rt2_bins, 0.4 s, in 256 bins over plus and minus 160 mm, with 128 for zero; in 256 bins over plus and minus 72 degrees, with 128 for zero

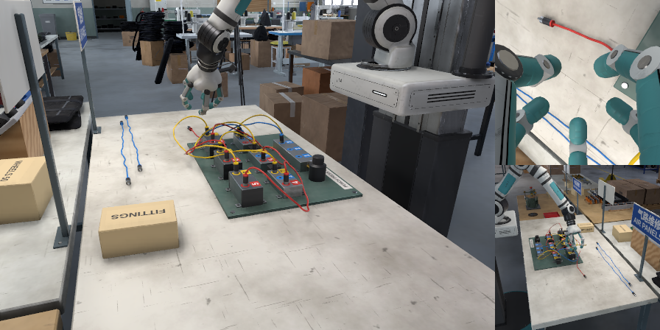R 526 -293 138, 8 -53 -85, 59 71 -39, 56, tips 0 -36 147, 34 -11 146, 21 29 146, -21 29 146, -34 -11 147. Base. Camera 791 914 437, -31 -87 -39, -94 34 0

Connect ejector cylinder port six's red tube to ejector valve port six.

0 128 74 100 121 158 170 165 128 128 128 128 128 128 128 128 128 128 128 128 128 128 128 128 128 128
